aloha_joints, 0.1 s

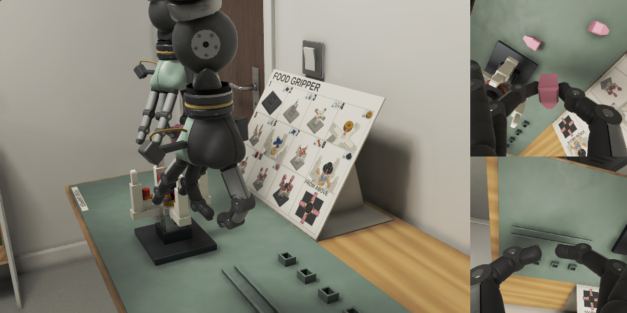R joints 129 58 -127 132 -75 12 53, 402 -290 183, 1 0 -100, -28 96 0, 14, tips 0 -17 129, 23 102 129, 0 15 131, -23 102 129. L joints 119 26 -117 110 -69 19 22, 492 117 198, 0 0 -100, 86 51 0, 17, tips 0 18 144, 23 -86 142, 0 -16 145, -23 -89 140. Torso joints 781. Base. Camera 172 -856 479, 40 86 -32, 90 -43 -4
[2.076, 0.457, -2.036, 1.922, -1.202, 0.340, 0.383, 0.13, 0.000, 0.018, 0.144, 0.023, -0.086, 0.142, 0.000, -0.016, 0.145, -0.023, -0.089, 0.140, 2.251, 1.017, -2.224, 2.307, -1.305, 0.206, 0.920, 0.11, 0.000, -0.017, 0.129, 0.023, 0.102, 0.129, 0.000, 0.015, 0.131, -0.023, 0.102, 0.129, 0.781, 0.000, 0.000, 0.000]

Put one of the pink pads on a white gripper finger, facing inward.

[2.114, 0.408, -2.007, 2.014, -1.175, 0.361, 0.176, 0.02, 0.000, -0.001, 0.135, 0.023, -0.088, 0.141, 0.000, 0.011, 0.131, -0.023, -0.089, 0.140, 2.254, 1.017, -2.223, 2.307, -1.306, 0.208, 0.920, 0.11, 0.000, -0.017, 0.129, 0.023, 0.102, 0.129, 0.000, 0.015, 0.131, -0.023, 0.102, 0.130, 0.780, 0.000, 0.000, 0.000]
